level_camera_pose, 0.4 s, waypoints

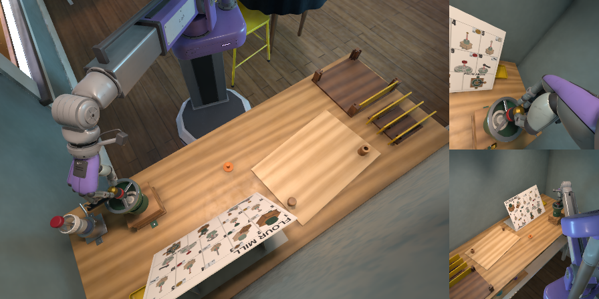R -353 574 158, 0 100 0, -27 0 -96, 17, tips 15 29 122, 23 60 122, 6 62 123, -8 29 65, -18 31 56. Base. Camera 843, -7 91 42, 100 8 0
R412643289500600500473500404017t500500500i500500500m500500500r500500500l500500500 B500500500

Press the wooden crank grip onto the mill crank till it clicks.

R429638289500600500474500403040t500489500i500516500m500513499r500501506l500501509
